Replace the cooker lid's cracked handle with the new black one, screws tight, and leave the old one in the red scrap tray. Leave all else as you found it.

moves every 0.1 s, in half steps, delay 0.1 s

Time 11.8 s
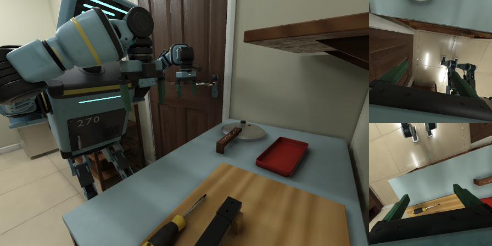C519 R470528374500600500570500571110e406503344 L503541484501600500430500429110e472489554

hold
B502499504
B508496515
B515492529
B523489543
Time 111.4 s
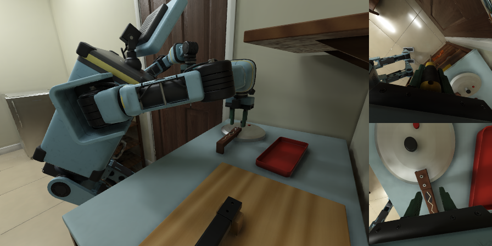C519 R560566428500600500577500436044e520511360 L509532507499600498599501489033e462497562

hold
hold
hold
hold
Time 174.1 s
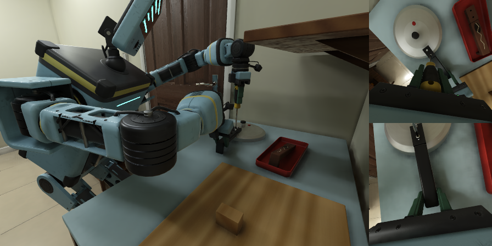C519 R538579405530588536578500437032e484531318 L559540432499600501492501400033e512496491

L502506499500620500500
L502506499498620501500
L502506499498620501500e504514504
L502506499498620501500
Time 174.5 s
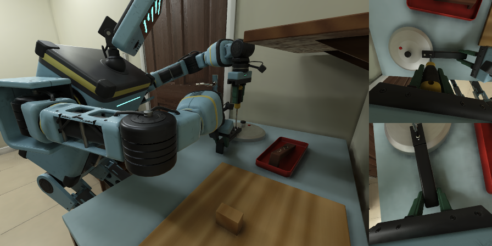C519 R538579405530588536578500437032e484531318 L559540432500600502418501443033e513499491

L501506497498620501500e504510503
L502506499498620501500
L501506497498620501500
L501506497498620501500e504516504
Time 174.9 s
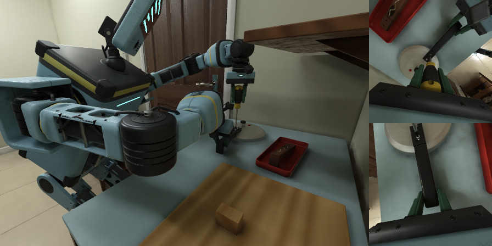C519 R538579405530588536578500437032e484531318 L559540432501600502404500528033e514500491

L501506497499620503500
L502506499497618504500e502508504
L502506499497618504500
L499504498498612501500
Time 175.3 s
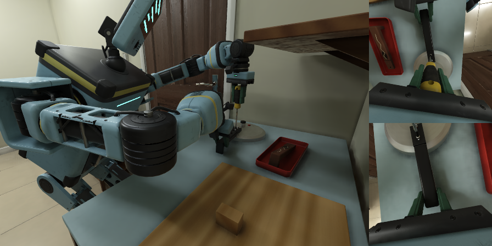C519 R538579405530588536578500437032e484531318 L559540432501600502460499592033e515502491

L499496498498572501500
L500488500498520501500
L500488500498456501500e498488496
L500494500500408500500e496486497
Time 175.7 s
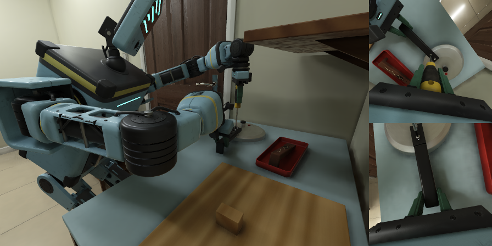C519 R538579405529588537578500437032e484531318 L559539431501600500510500599033e515504491

L500498500499388498500
L500500500499382498500e496490502
L501500502500382500500
L500500500502384499500e497488495
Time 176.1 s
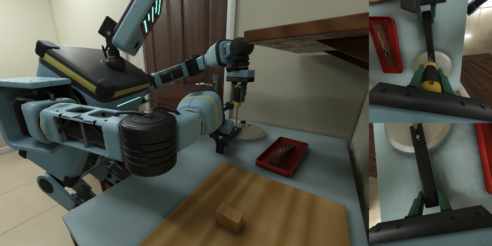C519 R538579405530588536578500437032e484531318 L559539431501600500438501578033e514501492

L500500500502384499500
L500498500500382500500e496488497
L500500500500382500500
L498500501500382500500e494486501
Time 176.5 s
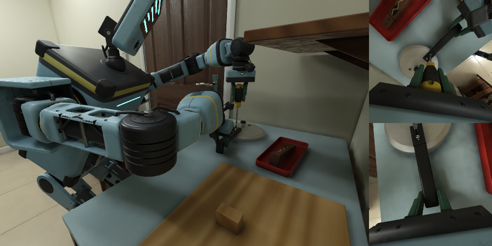C519 R538579405530588536578500437032e484531318 L560539432500600501400500501033e514499491

L498500501499382498500
L500498500499384498500
L500500500500384500500e495486498
L500500500500382500500
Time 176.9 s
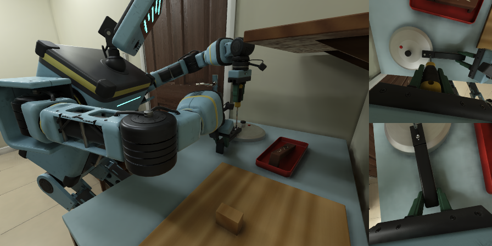C519 R538579405530588536578500437032e484531318 L559539432500600501436500424033e513497491

L499498498502382499500
L500500500500382500500e495486498
L500498500499382498500
L500498500501384497500
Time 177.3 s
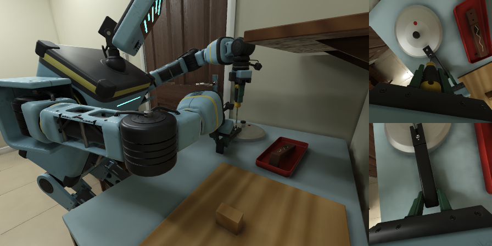C519 R538579405529588537578500437032e484531318 L559539431499600500519501402033e512494490

L500500500500384500500e492482497
L500500500499382498500
L500498500499382498500
L500502500500392500500e494486496
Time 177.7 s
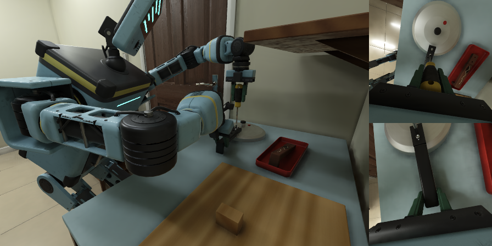C519 R538579405530588536578500437032e484531318 L559539431500600500588500452033e510490490

L500510500500432500500
L500514500
L501512502500496500500
hold
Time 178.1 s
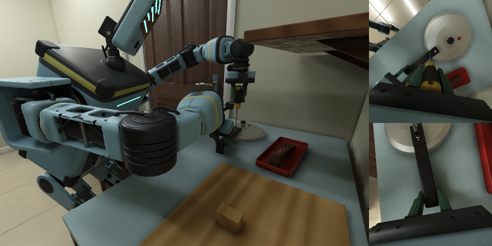C519 R538579405530588536578500437032e484531318 L559540431500600499600500502033e509489490

L500506500
hold
L500506500502510499500
L500506500500550500500
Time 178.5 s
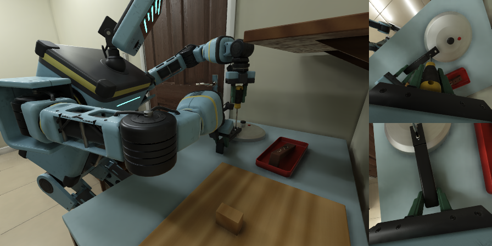C519 R538579405530588536578500437032e484531318 L559540431500600499600500503033e509489490

L500506500501594502500e506516504
L503506501501614502500
L503506501500618500500e508516503
L501506502498620501500
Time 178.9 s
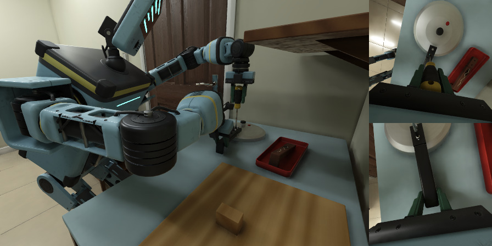C519 R538579405530588536578500437032e484531318 L559540431499600500580501439033e511492490

L503506501498620501500e506516504
L502506499500620500500
L502506499500620500500
L502506499498620501500e504514504
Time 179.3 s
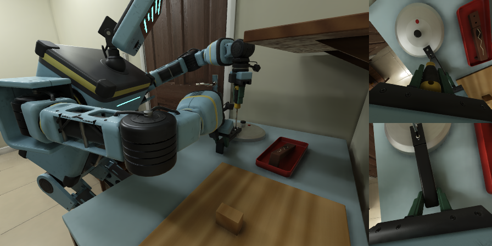C519 R538579405530588536578500437032e484531318 L559540431499600501503501400033e512495490

L503506501498620501500
L502506499497620499500
L502506499498620501500e504516504
L504506498498620501500
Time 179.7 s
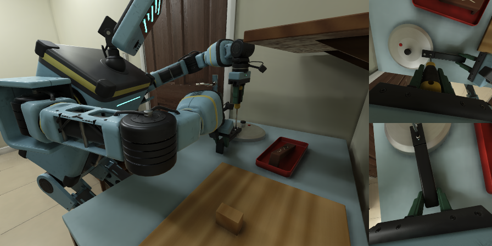C519 R538579405530588536578500437032e484531318 L559540432500600502425501434033e513498491

L501506497498620501500e505514502
L501506497498620501500
L501506497498620501500e503512505
L501506497496618502500
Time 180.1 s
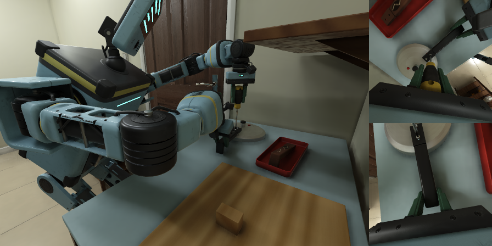C519 R538579405530588536578500437032e484531318 L559540432500600502401500517033e514500491

L501506497496618502500e503510505
L501506497496620502500
L501506497498620501500
L501506497498620501500e503512505
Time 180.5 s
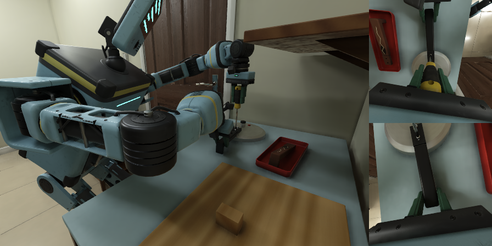C519 R538579405530588536578500437032e484531318 L559540432501600502450499587033e514502491

L499504498497612504500
L500496500498572501500
L500488500498520501500
L499488498498456501500e496490500
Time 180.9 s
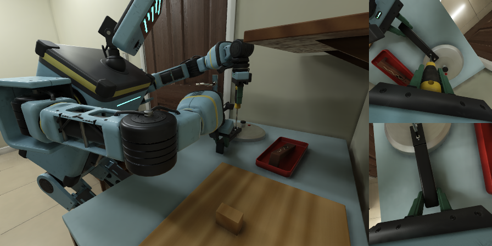C519 R538579405529588537578500437032e484531318 L559540432501600501512499599033e515504492

L499494498500408500500e495486498
L500498500500388500500
L501498502499382498500
L501500502502382499500e496488497
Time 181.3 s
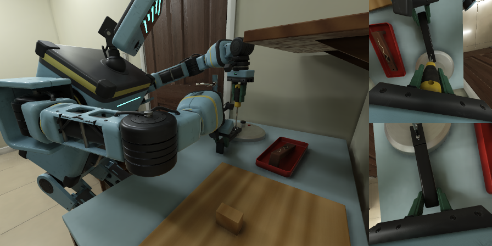C519 R538579405530588536578500437032e484531318 L559539431501600500447500585033e514502491

L500500500502382499500
L499500498500384500500e496488497
L500500500499384498500
L500500500499382498500e496488500
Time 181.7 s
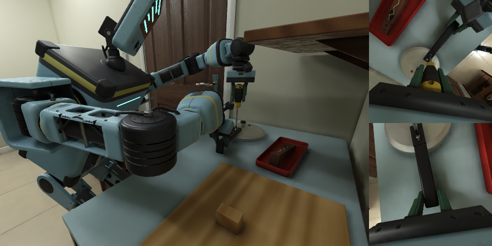C519 R538579405530588536578500437032e484531318 L559539431500600501401500513033e514500491

L498500501500382500500
L500498500500382500500e496488497
L500498500500384500500
L500500500500384500500e495486498
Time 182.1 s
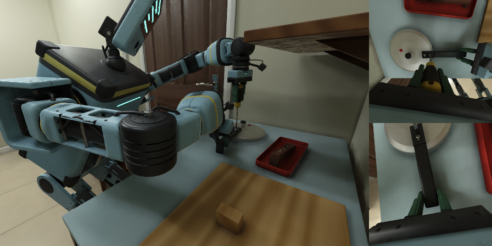C519 R538579405530588536578500437032e484531318 L559539431500600501421500439033e513497491

L500500500499382498500
L500498500501382497500
L498500501500382500500e495484498
L500500500500382500500
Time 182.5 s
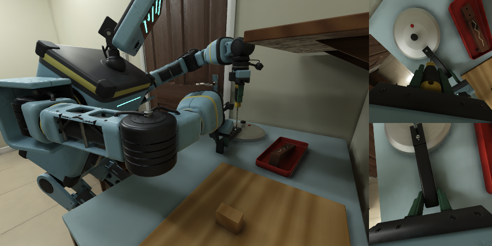C519 R538579405530588536578500437032e484531318 L559539431500600501497501400033e512495491

L500500500499384498500
L500500500499384498500e493482499
L500498500500382500500
L500498500500382500500
